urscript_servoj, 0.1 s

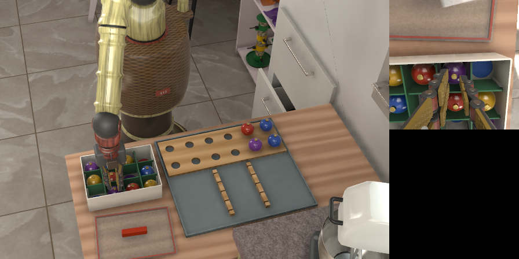R joints 32 39 20 80 0 40 -21, 592 -344 76, 0 0 -100, -19 -98 0, 19. Torso joints 202. Base. Camera 1717 -641 1557, -61 32 -73, 43 90 3
servoj([0.5513, 0.6817, 0.3532, 1.4025, 0.0022, 0.7018, -0.3591])
rq_move(219)
set_torso([0.202])
set_base([0.000, 0.000, 0.0000])

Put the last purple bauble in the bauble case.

servoj([0.5397, 0.6385, 0.3475, 1.4260, 0.0018, 0.7258, -0.3471])
